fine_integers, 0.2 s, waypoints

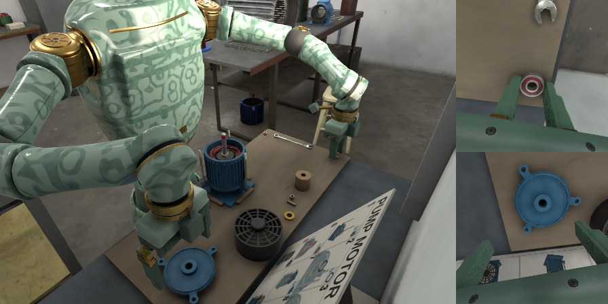R 532 -327 124, -1 -1 -100, -8 100 -1, 110. L 581 242 30, 0 0 -100, 8 100 0, 30. Base. Camera 802 -494 553, -54 60 -58, 77 64 -5
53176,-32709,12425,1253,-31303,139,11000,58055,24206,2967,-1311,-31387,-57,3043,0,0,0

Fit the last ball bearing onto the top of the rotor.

53174,-32732,12410,1253,-31307,139,11000,57821,23898,4381,-1309,-31392,-57,2232,4,-9,-1
